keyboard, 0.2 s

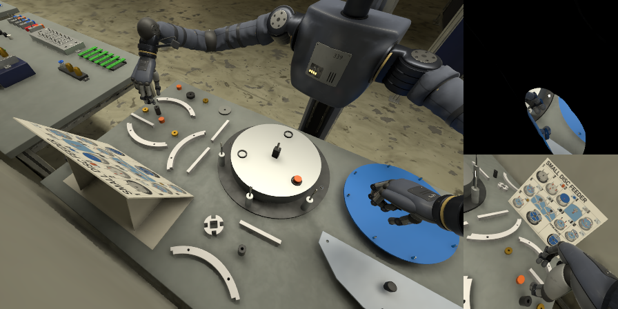R -289 512 660, 1 100 0, -26 0 -97, 38, tips 15 20 124, 24 73 125, 7 74 125, -10 40 67, -22 39 60. L 366 463 190, 0 100 0, 29 0 -96, 33, tips 14 -23 124, 23 -71 125, 6 -71 125, -10 -40 66, -21 -39 60. Base. Camera 641, 1 80 60, 100 -1 0

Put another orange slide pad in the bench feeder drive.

R> a1 f38 s1 q8 x4 thumb 0 -1 0 middle -1 -4 0
